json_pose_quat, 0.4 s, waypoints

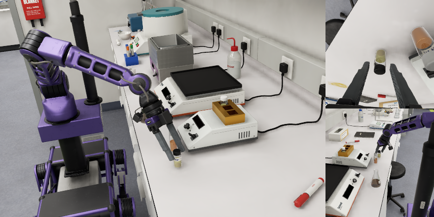R 541 403 50, 39 31 -86, -64 77 -1, 45. Camera 1366 238 615, -89 15 -44, 20 98 -9
{"arm": {"position": [0.541, 0.403, 0.050], "rotation": [0.247, -0.332, 0.907, 0.083], "gripper": 0.045}}

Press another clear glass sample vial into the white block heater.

{"arm": {"position": [0.541, 0.404, 0.051], "rotation": [0.247, -0.331, 0.907, 0.087], "gripper": 0.000}}
